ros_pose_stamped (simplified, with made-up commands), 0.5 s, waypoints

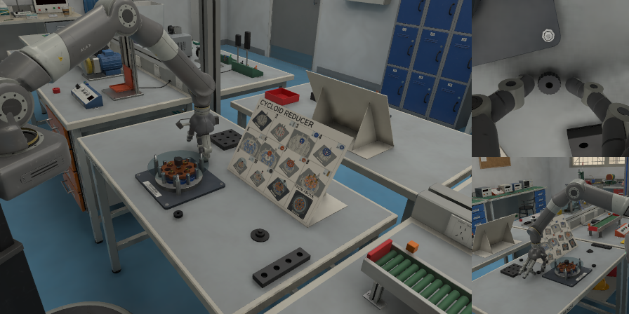R 701 -128 23, 1 0 -100, 66 75 0, 39, tips 0 -32 175, 30 122 159, 0 30 178, -30 123 158. Base. Camera -371 -853 722, 77 41 -48, 48 -88 2
pose: {position: {x: 0.7012, y: -0.1282, z: 0.0234}, orientation: {x: 0.354, y: 0.935, z: 0.000, w: 0.003}}
gripper: {position: 0.0387}
thumb: {thumb_x: 0.0000, thumb_y: -0.0323, thumb_z: 0.1754}
index: {index_x: 0.0303, index_y: 0.1221, index_z: 0.1593}
middle: {middle_x: 0.0000, middle_y: 0.0297, middle_z: 0.1780}
ring: {ring_x: -0.0303, ring_y: 0.1235, ring_z: 0.1582}
base: {forward: 0.0000, left: 0.0000, turn_left: 0.000}

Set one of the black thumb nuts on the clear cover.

pose: {position: {x: 0.7012, y: -0.1282, z: 0.0233}, orientation: {x: 0.354, y: 0.935, z: 0.000, w: 0.004}}
gripper: {position: 0.0229}
thumb: {thumb_x: 0.0000, thumb_y: -0.0260, thumb_z: 0.1754}
index: {index_x: 0.0303, index_y: 0.1246, index_z: 0.1572}
middle: {middle_x: 0.0000, middle_y: 0.0202, middle_z: 0.1779}
ring: {ring_x: -0.0303, ring_y: 0.1256, ring_z: 0.1564}
